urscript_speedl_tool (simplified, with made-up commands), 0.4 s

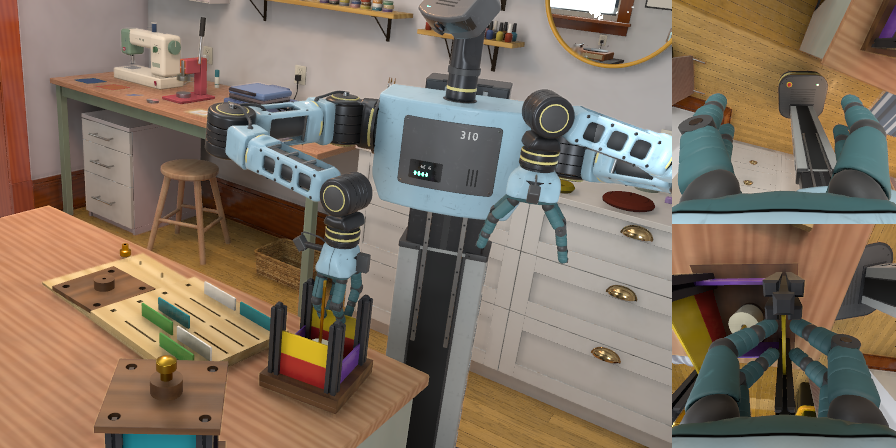R 49 601 1113, 0 100 0, 45 0 89, 11, tips 19 -14 130, 19 14 131, -19 13 130, -19 -13 131. L 348 435 1089, 0 100 0, -96 0 29, 112, tips 19 66 131, 19 -66 131, -19 -66 131, -19 66 131. Base. Camera 712, 3 36 93, 100 -8 0

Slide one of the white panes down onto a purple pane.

right: speedl(in_tool([0.014, -0.007, -0.183, 0.00, 0.00, 0.04]), a=5)
right: rq_move(226)
right: set_thumb([0.000, -0.002, 0.003])
right: set_index([0.000, 0.003, 0.000])
right: set_middle([0.000, 0.002, 0.003])
right: set_ring([0.000, 0.000, 0.000])
left: speedl(in_tool([0.000, 0.000, 0.000, 0.00, 0.00, 0.00]), a=5)
left: rq_move(0)
left: set_thumb([0.000, 0.000, 0.000])
left: set_index([0.000, 0.000, 0.000])
left: set_middle([0.000, 0.000, 0.000])
left: set_ring([0.000, 0.000, 0.000])
set_base([0.000, 0.000, 0.000])
